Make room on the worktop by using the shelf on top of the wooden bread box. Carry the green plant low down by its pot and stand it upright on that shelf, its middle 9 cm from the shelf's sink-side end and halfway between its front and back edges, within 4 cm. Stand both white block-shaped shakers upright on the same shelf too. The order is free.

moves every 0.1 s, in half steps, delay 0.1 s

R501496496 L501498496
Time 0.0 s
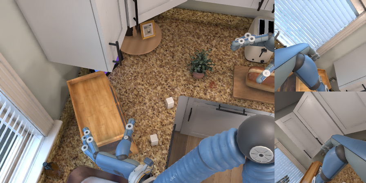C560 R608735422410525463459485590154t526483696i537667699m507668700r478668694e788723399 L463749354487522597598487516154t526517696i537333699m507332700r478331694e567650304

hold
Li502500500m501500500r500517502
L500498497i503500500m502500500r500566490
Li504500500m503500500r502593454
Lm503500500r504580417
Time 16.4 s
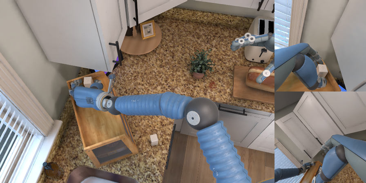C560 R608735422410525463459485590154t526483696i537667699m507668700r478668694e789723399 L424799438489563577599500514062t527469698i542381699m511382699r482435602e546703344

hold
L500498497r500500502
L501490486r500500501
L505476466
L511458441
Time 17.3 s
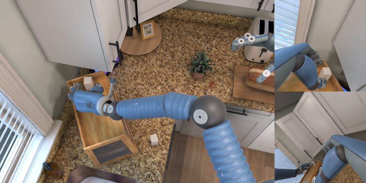C560 R607734421411525463458485590154t526483696i537667699m507668700r478668694e789723399 L428790425489562577599501514062t527469698i542381700m511382699r482435606e555690341

L631492435e607462507
L640506447497498498500e600462500
L642518454497498498500e587460490
L643526459e578460483
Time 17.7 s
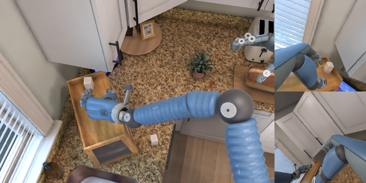C560 R608735422411525463458485590154t526483696i537667699m507668700r478668694e789723399 L448788415487563577599501516062t527469698i542381700m511382699r482435606e575684342

L643536462496500495500e569464481
L643542462496500495500e560468480
L640546463496500495500e544464475
L636554459496500495500e522466474
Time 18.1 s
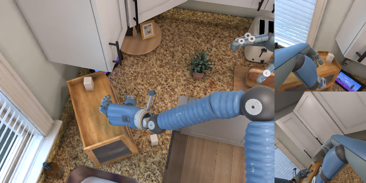C560 R608734422411525463458485590154t526483696i537667699m507668700r478668694e788723399 L471793409485564576598501519062t527469698i542381700m511382699r482435606e589679340

L629564454496500495500e505470476
L622578451e482482487
L611590445496502495500e458494496
L596602442496502495500e424506505
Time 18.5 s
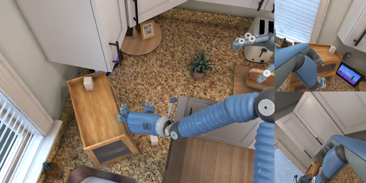C560 R608735422411525463458485590154t526483696i537667699m507668700r478668694e788723399 L491804402483565574598501521062t527469698i542381700m511382699r482435606e592676337

L583612439e389522515
L567622440498500496500e354542521
L554630441e329568525
L543634442499500494500e339594532
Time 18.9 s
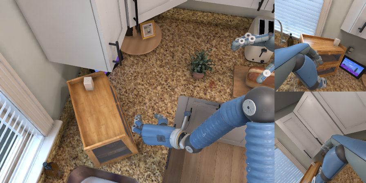C560 R608734422410525463459485590154t526483696i537667699m507668700r478668694e788723399 L504821392483566573598501522062t527469698i542381700m511382699r482435606e575682341

L532638444e375618544
L524634448e413630550
L518628453500500497500
L513610460
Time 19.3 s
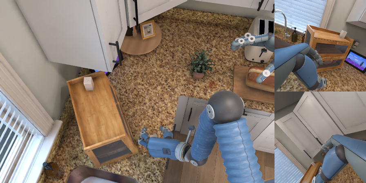C560 R608735422410525463459485590154t526483696i537667699m507668700r478668694e788723399 L509843384484567573598500522062t527469698i542381700m511382699r482435606e559701348

L510588467
L506560475
hold
hold
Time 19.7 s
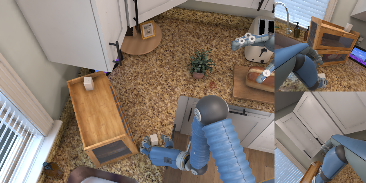C560 R608735422410525463459485590154t526483696i537667699m507668700r478668694e788723399 L511858380484566573598500522062t527469698i542381700m511382699r482435606e556715353

L500500497498500499500
hold
hold
L496510505
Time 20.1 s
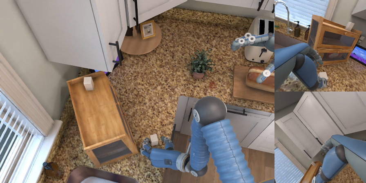C560 R608735422410525463459485590154t526483696i537667699m507668700r478668694e788723399 L511858379484567572598500522062t527469698i542381700m511382699r482435606e556715352

L494524511
L493544520
L492556524
L492560527e504562515
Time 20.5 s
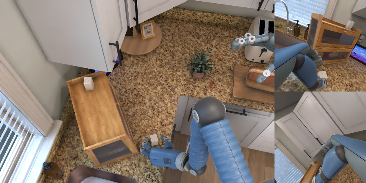C560 R608735422410525463459485590154t526483696i537667699m507668700r478668694e788723399 L510863382484567572598500522062t527469698i542381700m511382699r482435606e555720354

L492558524e500558513
L494546518e504548511
L496534512e498536506
L499520504
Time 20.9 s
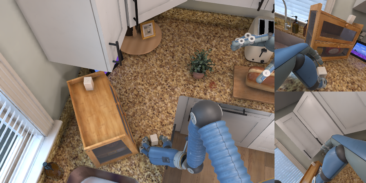C560 R608735422410525463459485590154t526483696i537667699m507668700r478668694e788723399 L509872386484567573598499522062t527469698i542381700m511382699r482435606e555729355

hold
hold
hold
Lt500496500i500504500m500504500
Lt500495500m500505500
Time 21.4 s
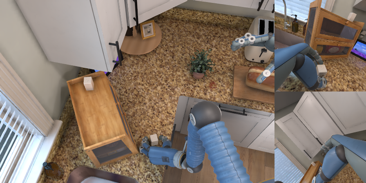C560 R608735422410525463459485590154t526483696i537667699m507668700r478668694e788723399 L509874387484567572598500522062t527469698i542381700m511382699r482435606e555730356

Li500505500
Lt500496500i500504500m500505500
Lt500497500i500504500m500505500
Lt500497500i500504500m500505500
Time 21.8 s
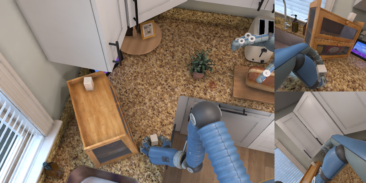C560 R608735422410525463459485590154t526483696i537667699m507668700r478668694e788723399 L509874387484567572598500522050t527464698i542387699m511388699r482435606e555730356

Lt499496500i500504500m500505500
Lt499496500i500504500m500505500
Lt500496500i500504500m500505500
Lt500496500i500504500m500505500
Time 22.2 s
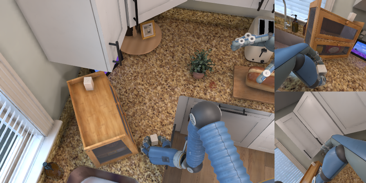C560 R608735422410525463459485590154t526483696i537667699m507668700r478668694e788723399 L509874387484567572598500522040t526460698i542392699m511394699r482435606e555730356

Lt500501500i500504500m500499500
Lt500501500i500504500m500499500
Li500505500
Lt501493499i499501500m500504499
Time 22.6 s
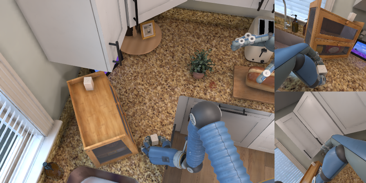C560 R608735422410525463459485590154t526483696i537667699m507668700r478668694e788723399 L509874387484567572598500522039t526460698i542396700m511395700r482435606e555730356

Lt501484497i499504499m499508498r500500496
Lt502475494i498508497m499511496r500500495
Lt502476494i499510497m499511496r500500495
Lt502476494i499512497m500512496r500500495
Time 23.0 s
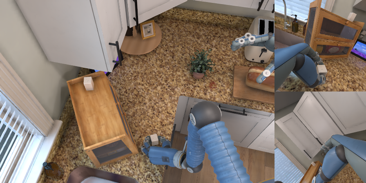C560 R608735422410525463459485590154t526483696i537667699m507668700r478668694e788723399 L509874387484567572598500522034t527457698i542396700m511397699r482435602e555730356

L500494497r500500495
L498478499r500499496
L498456499i498511497r500499496
L500426507r500499496e475426476
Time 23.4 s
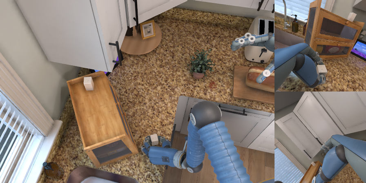C560 R608735422410525463459485590154t526483696i537667699m507668700r478668694e788723399 L509873387484567572598500522034t526457698i542397700m512397699r482435596e555727355

L500400513e471400466
L501380526r500499497
L498366533500502500500
L493360540r500498498
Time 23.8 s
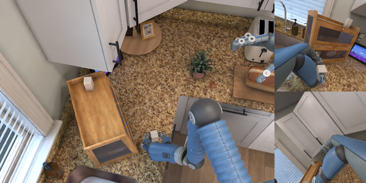C560 R608734422410525463459485590154t526483696i537667699m507668700r478668694e789723399 L509858389484568572597500523034t526457698i542397700m512397699r482433592e553709350

L486356542500504500500
L474358541e522368437
L464358538e520380433
L454362535503504500500e517390430
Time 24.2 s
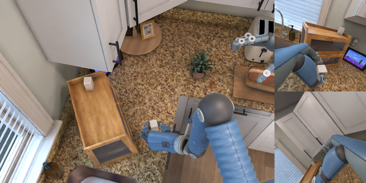C560 R608735422410525463459485590154t526483696i537667699m507668700r478668694e788723399 L507836396484568571598500521034t526457698i542397700m512397699r482432591e556687340

L443364533e511402428
L433370530503504502500
L422376527
L410384523503502502500
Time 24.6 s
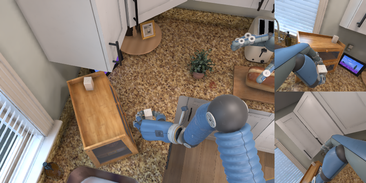C560 R608735422411525463459485590154t526483696i537667699m507668700r478668694e788723399 L498815402486568572598499520034t526457698i542397700m512397699r482432591e558671327

L400394520502502501500
L387404518502502501500
L378416516502504501500
L371430516
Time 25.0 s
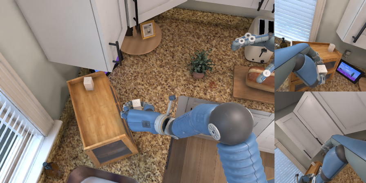C560 R608735422410525463459485590154t526483696i537667699m507668700r478668694e788723399 L482799407487568573598499518034t527457698i542397700m512397699r482432591e552663316

L365442517
L361458519502502504500
L358472523
L359490532
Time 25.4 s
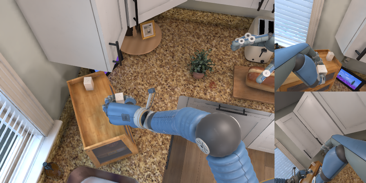C560 R608735422410525463459485590154t526483696i537667699m507668700r478668694e789723399 L461790411489568573599499515034t527457698i542397700m512397699r482432591e541664310

L361502536502500504500
L376512542
L392518541502500504500
L418518539
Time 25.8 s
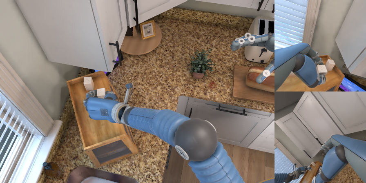C560 R607735422410525463459485590154t526483696i537667699m507668700r478668694e789723399 L439790417491568573599499513034t526457698i542397700m512397699r482432591e530673312

L440514530
L468508519
hold
hold
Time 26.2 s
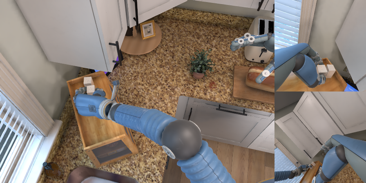C560 R607735422410525463459485590154t526483696i537667699m507668700r478668694e789723399 L429793423491567573599500513034t526457698i542397700m512397699r482432591e526679315

L502500497502498501500
hold
hold
L500498497
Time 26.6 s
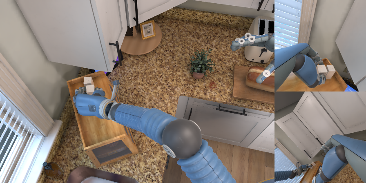C560 R608734422410525463459485590154t526483696i537667699m507668700r478668694e789723399 L430793423489567574599500514034t527457698i542397700m512397699r482432591e526680315

L500502497
L502512497498500499500
L502522497
L502526497
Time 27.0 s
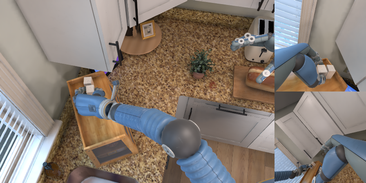C560 R607735422410525463459485590154t526483696i537667699m507668700r478668694e789723399 L429795423490567573599500514034t527457698i542397700m512397699r482432591e525681316

L500520497
L500510497
hold
hold
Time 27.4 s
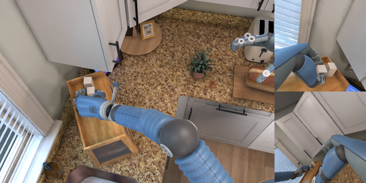C560 R607735422410525463459485590154t526483696i537667699m507668700r478668694e789723399 L429798423490567573599500514034t527457698i542397700m512397699r482432591e524682317

Lt501482496i499508498m499509497r500499499
L501500496t500494499i500503499m500503499r500500499
Lt500501500i500499500m500499500r500501500
Lt500502500i500498500m500498500r500501501
Lt500503500i500497500m500497500
Lt500504500i500496500m500496500
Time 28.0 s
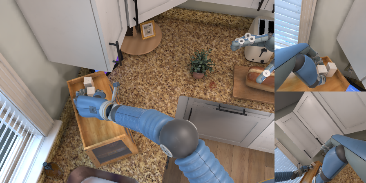C560 R608735422410525463459485590154t526483696i537667699m507668700r478668694e789723399 L430798423490567573599500514039t527460698i542395700m511395700r482432591e524683317

Lt500511500i500487500m500487500r500502507
Lt500518500i500480500m500480500r500502508
Lt500523500i500476500m500478500r500501509
Lt500525500i500474500m500475500r500501509
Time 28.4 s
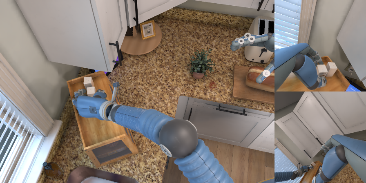C560 R607735422411525463459485590154t526483696i537667699m507668700r478668694e789723399 L429799423490567573599500514069t526474698i542378700m512378700r482434598e524683317

Lt500518500i500481500m500480500
Lr500501505
hold
hold
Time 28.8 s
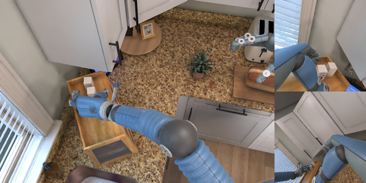C560 R607735422410525463459485590154t526483696i537667699m507668700r478668694e789723399 L429798423490567573599500514113t526495698i542356700m512355700r482435606e524683317

L502494494
L504482478
L508468456
L516450432501502498500
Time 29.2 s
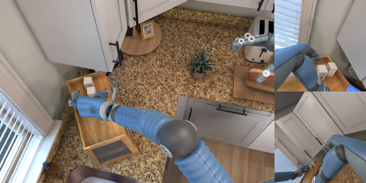C560 R607735422411525463459485590154t526483696i537667699m507668700r478668694e789723399 L430797421490567573599500514114t526495698i542356700m512355700r482435606e524680315

L528436416501504498500
L557434420502510497500
L586440435502518497500
L615458463504524498500
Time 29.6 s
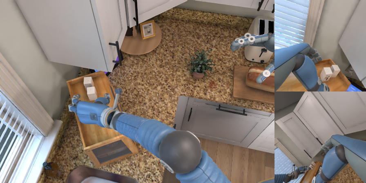C560 R607734421411525463459485590154t526483696i537667699m507668700r478668694e789723399 L437787409492567574599500510114t526495698i542356700m512355700r482435606e523669299

L633478489504526498500e492472437
L638500516504526498500e490492467
L638516533505526496500e487508490
L632530547504526495500e478522509
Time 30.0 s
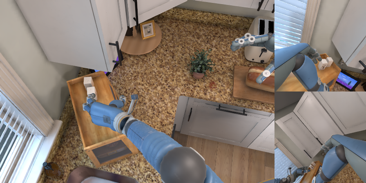C560 R607735422411525463459485590154t526483696i537667699m507668700r478668694e789723399 L458786409502565576600500498114t526495698i542356700m512355700r482435606e523664290

L628540553504526495500e476532525
L623548559505524496500
L619554561505524496500
L614560565505522496500
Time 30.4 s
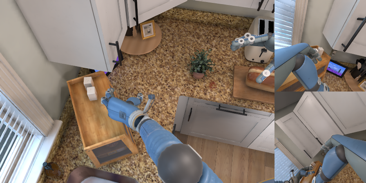C560 R607735422411525463459485590154t526483696i537667699m507668700r478668694e789723399 L479793418512564576599499485114t526495698i542356700m512355700r482435606e521669295

L610564567505522496500
L607568570505520496500
L606572569505520496500
L603574569504520498500
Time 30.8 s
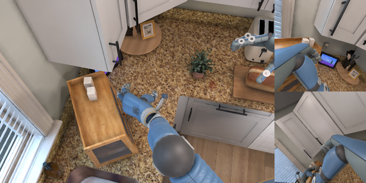C560 R608735422410525463459485590154t526483696i537667699m507668700r478668694e789723399 L497804429521562576597498474114t526495698i542356700m512355700r482435606e518678305

L601576568504520498500
L599578569504518498500
L596580569504518498500e508592586
L594582568504518498500e511596586
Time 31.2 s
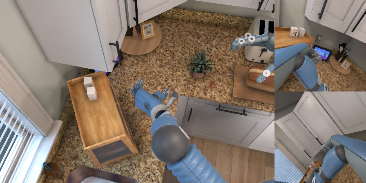C560 R608735422410525463459485590154t526483696i537667699m507668700r478668694e789723399 L513817441529561574593498465114t526495698i542356700m512355700r482435606e518690317

L594584568504518498500e513600582
L593586567504518498500e516604579
L591588565504516498500
L590588567504516498500
